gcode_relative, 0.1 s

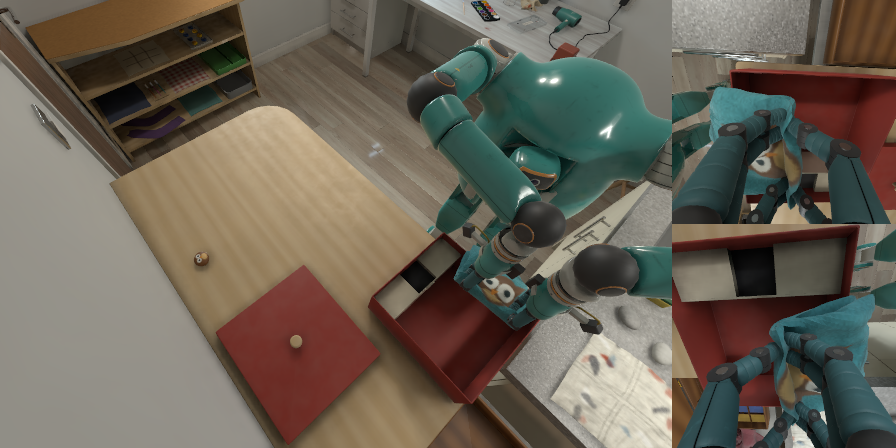R 462 56 151, 6 -2 -100, -99 12 -6, 2, tips 0 -12 145, 12 7 147, -12 7 147. L 463 167 150, 4 1 -100, 99 -12 4, 0, tips 0 12 145, 12 -4 147, -12 -5 146. Base. Camera 836 -12 799, -37 -32 -87, -68 74 1

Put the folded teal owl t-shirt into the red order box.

T1 G91 G1 X2.2 Y-1.0 Z-2.3 A0.0 B0.0 C0.0 S0.0
T2 G91 G1 X2.2 Y-0.9 Z-1.1
